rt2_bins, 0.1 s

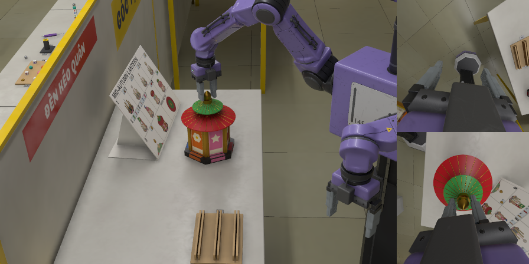R 219 -614 231, 0 1 -100, 95 -30 0, 37. L 527 181 328, 0 0 -100, 0 -100 0, 94. Base. Camera 1454 718 1239, -56 -63 -54, -73 69 -5

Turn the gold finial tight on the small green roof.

0 128 128 128 127 128 85 240 128 128 128 128 128 128 0 128 128 128
